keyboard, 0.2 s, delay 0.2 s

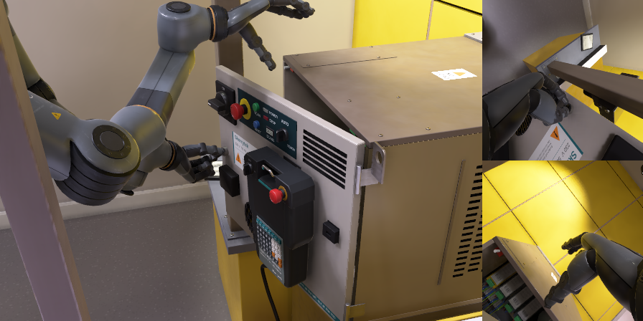R 76 257 954, 76 64 9, 54 -71 44, 96, tips 17 -13 122, 29 106 123, 6 107 125, -18 107 121. L -79 542 1016, 88 2 47, 21 -91 -35, 0, tips 16 -40 122, 25 -59 123, 6 -45 64, -13 -42 57. Camera 1456, -2 48 87, 100 5 0

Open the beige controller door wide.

L> z21 thumb 0 1 0 index 0 -1 0 middle 0 0 2 ring 0 1 4
